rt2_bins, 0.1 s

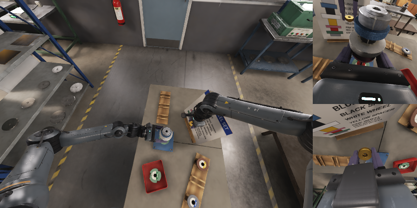R 492 -182 182, 0 0 -100, -95 -31 0, 39. L 384 -11 182, 12 -93 -34, -99 -13 0, 69. Base. Camera 224 12 859, 48 9 -87, 19 -98 0

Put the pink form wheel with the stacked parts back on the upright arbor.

0 128 128 128 128 128 128 177 128 128 122 128 128 128 96 128 128 128
